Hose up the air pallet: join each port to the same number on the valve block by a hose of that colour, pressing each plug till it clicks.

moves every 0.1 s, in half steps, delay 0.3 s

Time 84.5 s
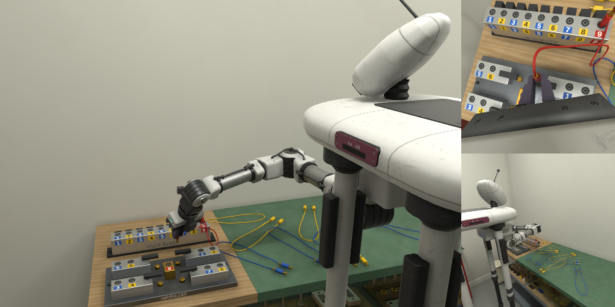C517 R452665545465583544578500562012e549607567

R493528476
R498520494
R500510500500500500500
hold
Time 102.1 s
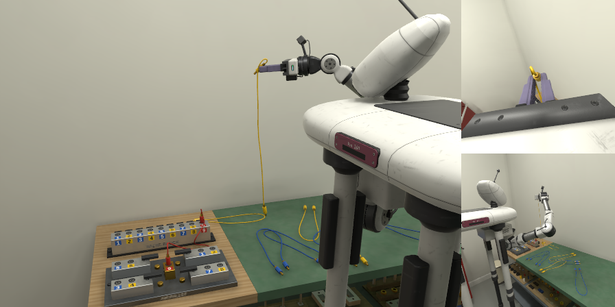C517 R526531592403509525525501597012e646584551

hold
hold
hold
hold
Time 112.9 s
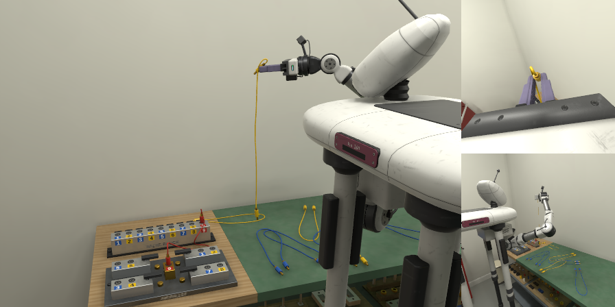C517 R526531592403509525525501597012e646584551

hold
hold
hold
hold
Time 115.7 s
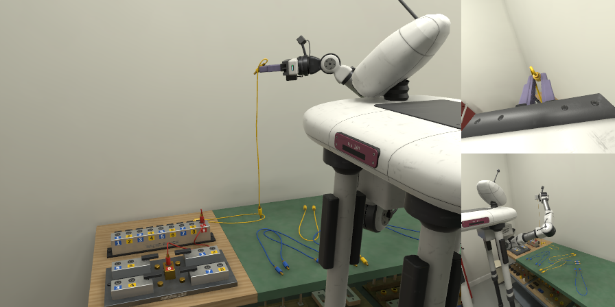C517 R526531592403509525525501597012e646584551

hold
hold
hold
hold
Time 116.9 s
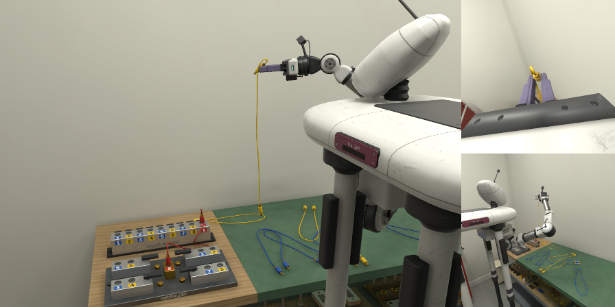C517 R526531592404509525525501597012e645585551

R523514531496510490500
R527516535496514490500e511480480
R529518539498516488500e513480478
R531520541498516488500e511482480
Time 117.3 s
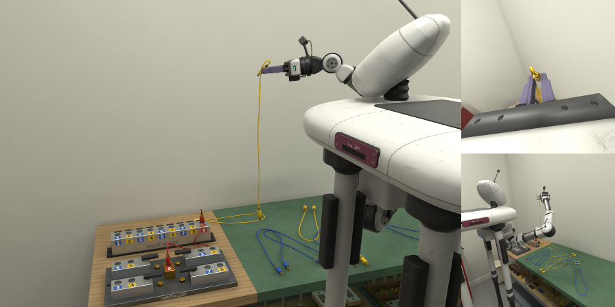C517 R530533598406514530530501595012e647584550

R535526549496518490500e510484482
R540532557494520488500e509482480
R542540561494524486500
R542544559494526486500
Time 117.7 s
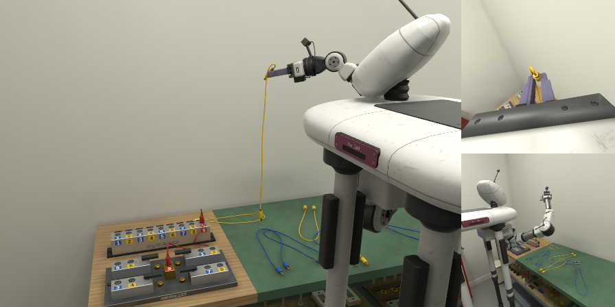C517 R536537606410521539540500592012e648581546

R533548551492524488500
R525552543492522490500e502502500
R515556536492522490500e500508506
R507560528492522490500e496508510
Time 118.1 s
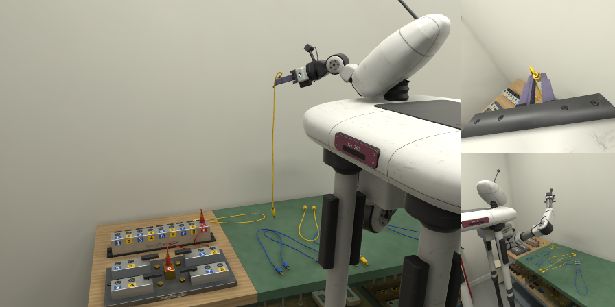C517 R544546619421532553556500583012e651577542

R497562520492522490500e492512514
R488562514492522492500e490508514
R478562505494522494500e488512518
R468562493496518494500e486508518
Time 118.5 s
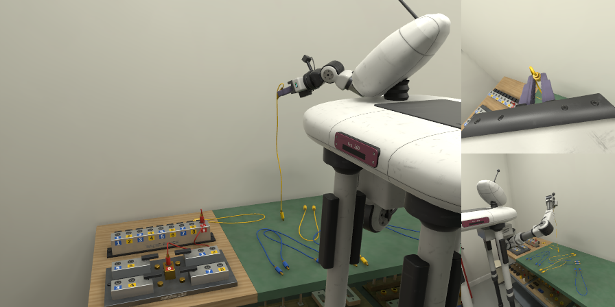C517 R547559626433541562568500573012e651578543

R456564483494516496500e481508523
R445564473494514496500e471508531
R437564464494514496500e465502531
R433566460494516496500e453508541
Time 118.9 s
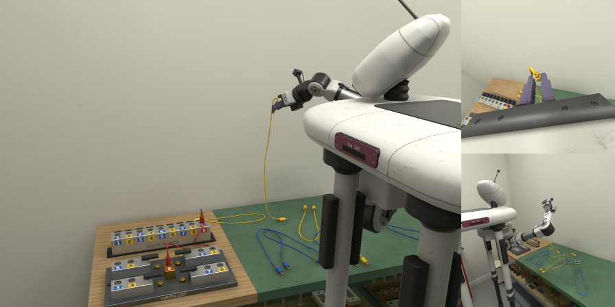C517 R542573626445547570579500562012e648580547

R429564458494516496500e443502544
R425564456494516496500e433494542
R427564456494516496500e421510550
R427562456492516496500e415512548
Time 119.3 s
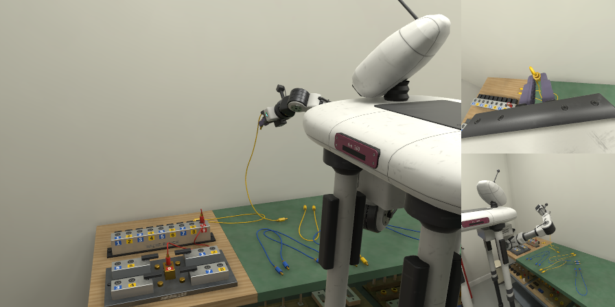C517 R528587618455551573585500552012e640582554

R427566456492516496500e409498538
R427566456492516496500e407492531
R429568458492514498500e403494525
R431570460492514498500
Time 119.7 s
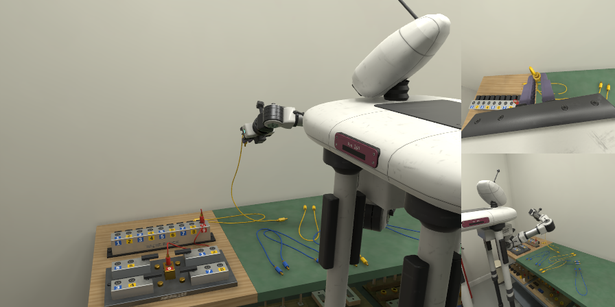C517 R510603608467557576592500540012e618582566

R431574460490516496500
R431574462490516496500
R431576466490516498500e398524509
R433578470490516498500e402528503
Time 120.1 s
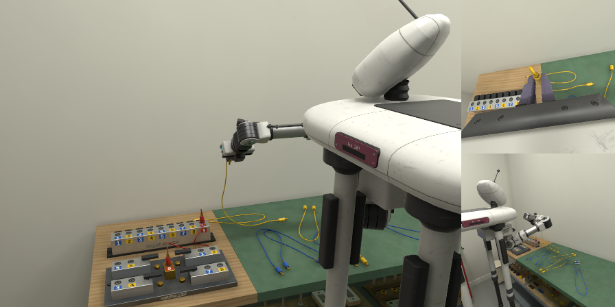C517 R497616600476561575595500530012e603582570

R437574478490514498500e410530498
R440570486490512498500e418524492
R444570494490512500500e424528490
R448570497492512500500e430538490
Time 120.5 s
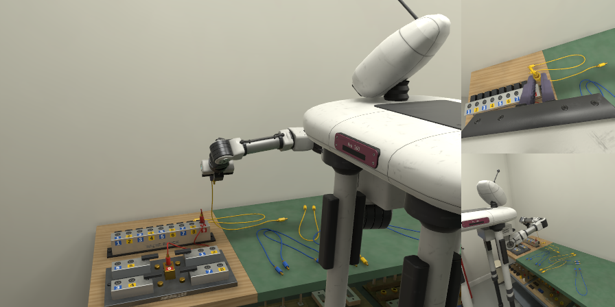C517 R480635592488568572599500517012e575590572

R454568497492510500500
R460562495494508500500
R468554497494508500500
R472544503496506500500
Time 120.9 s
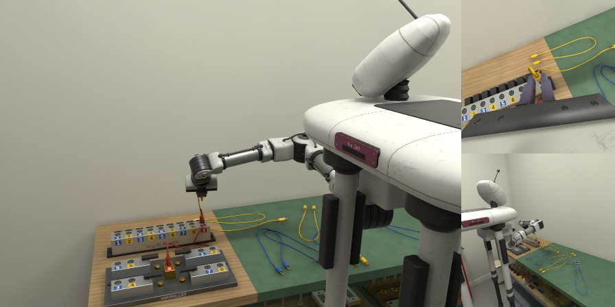C517 R470648591494572569600500508012e562595571

R476536511496504500500e474520491
R480532515496504500500e476514491
R486528510
R492524506
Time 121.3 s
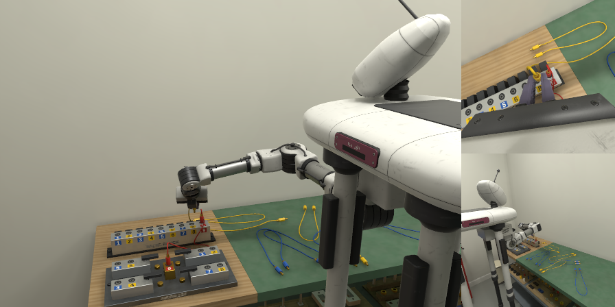C517 R463660592498575566600500503012e553603568

R498518502500500500500
R500512500
hold
hold
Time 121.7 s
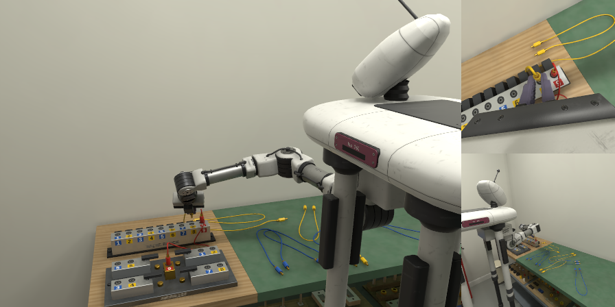C517 R460665594499576565600500501012e549607567

hold
R500502502
R498506502
R498508502498500500500
R498508500
R500508500
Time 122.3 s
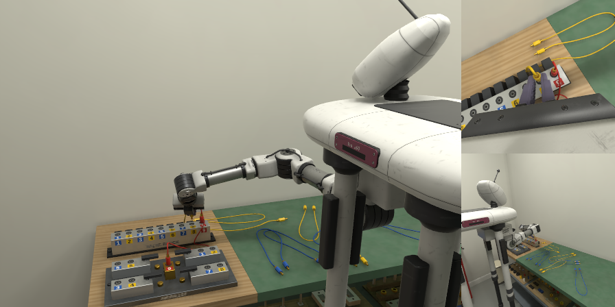C517 R460667594499576565600500501012e549608567

R500510500
R500510500
R500510500
R500510500
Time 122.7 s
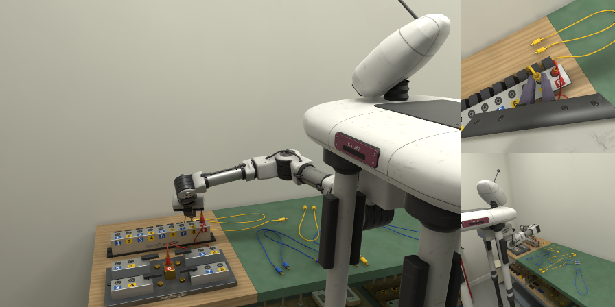C517 R460668594499576564600500501012e549609567

R500510500
R500510500
R500510502
R500510502
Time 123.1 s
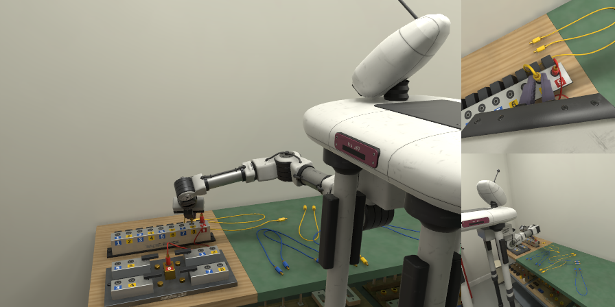C517 R460671594499577564600500501012e549610567

R500512502
R500516502
R500518502498500498500
R500520502e498502498
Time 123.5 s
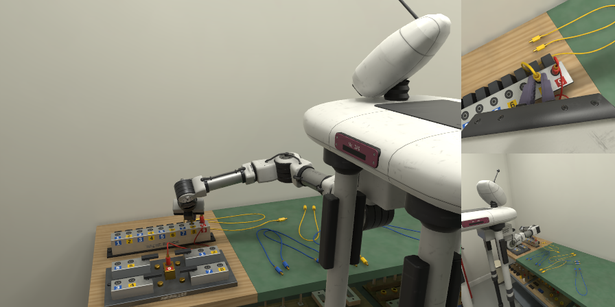C517 R460672594499576564600500501012e548611567

R500520502
R500524502
R500526502
R500530502
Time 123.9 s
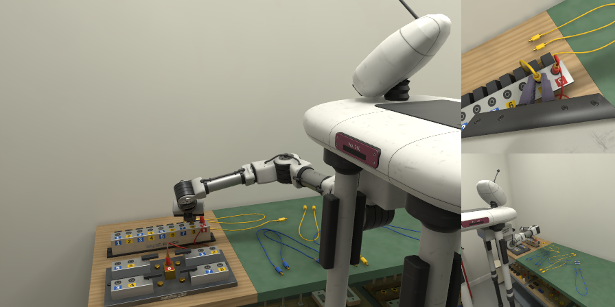C517 R460674594500576565600499501012e548612566

R500534502496500500500
hold
R500528502
R500526502
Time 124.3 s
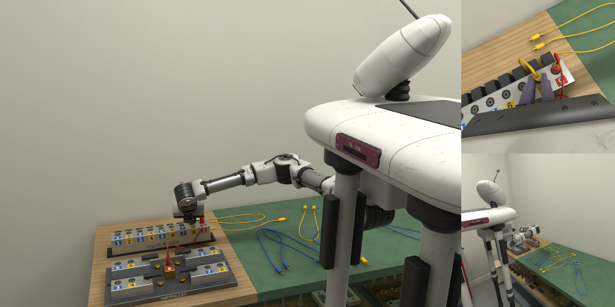C517 R460675594500576565600500501012e547612566

R500522502
R500516502
R500512500
R500506500
R500502500
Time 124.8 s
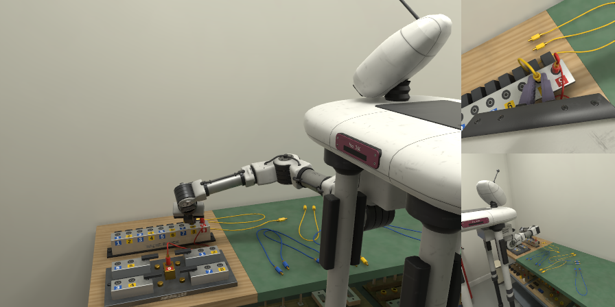C517 R460675594500576565600500501012e548613566

R500498500
hold
hold
R500498500500500500513
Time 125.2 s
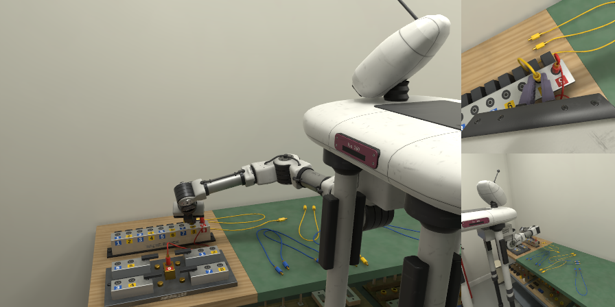C517 R460675594500577564600500501012e548613567

hold
hold
hold
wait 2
R500494494
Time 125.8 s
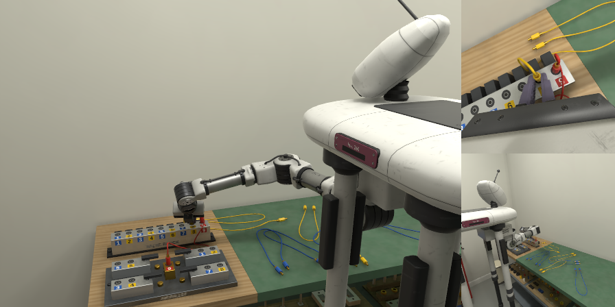C517 R460675594500577564600500501012e548613567

R500482484
R501470474498498502500e504478502
R501462466494492502500e514472506
R505462472490486500500
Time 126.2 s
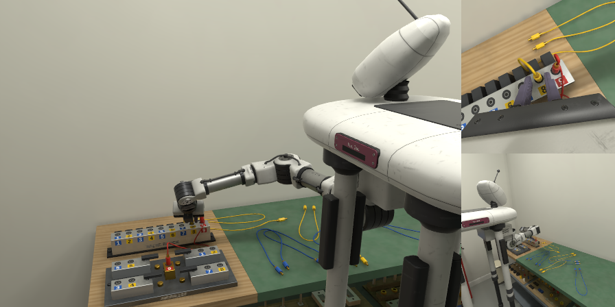C517 R460674593500577564600500501025e548612567

R516472486486484498500
R528482501482480496500
R536490511478474495500
R540496517476472495500
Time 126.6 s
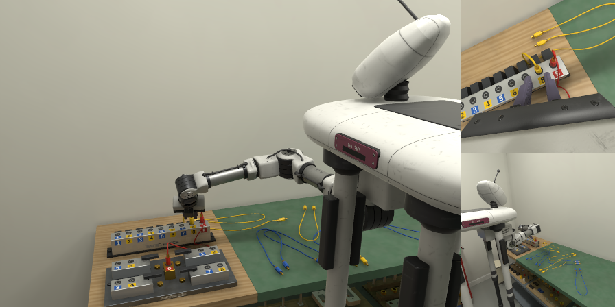C517 R460667587495579561600501507025e551607568

R543500521478470495500e569502520
R543500523478470493500e558498514
R543498523478472491500
R543500523478472491500
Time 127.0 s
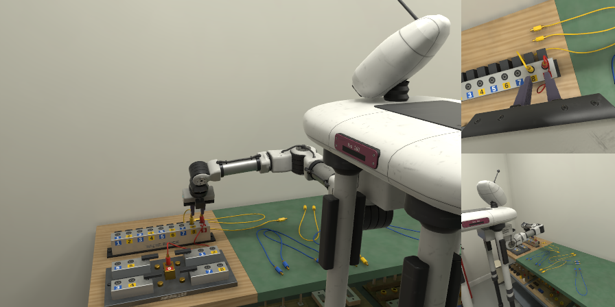C517 R468664589488588546597500525025e564607573

R541500523478472489500
R541502523480472487500
R541502521482470486500
R543504521482470484500
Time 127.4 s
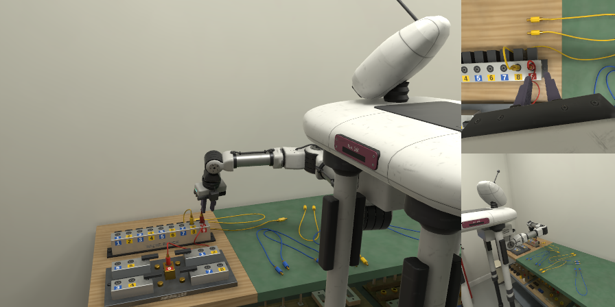C517 R477664594485595528589500546025e576608575

R543504521482472484500e506496500
R541504521484472482500
R541504523486472482500
R541506523486470482500
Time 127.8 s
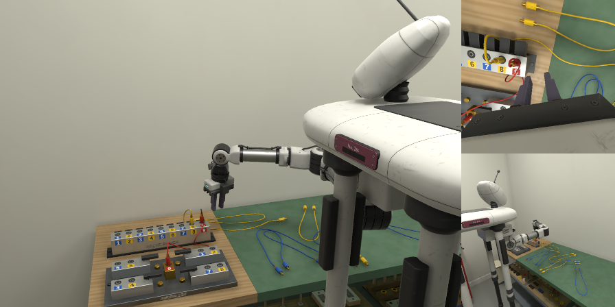C517 R486664599491599511577500564025e580609576

R541508521485470480500
R541508521487472478500
R541508521489472478500
R541508521489472478500e474490497
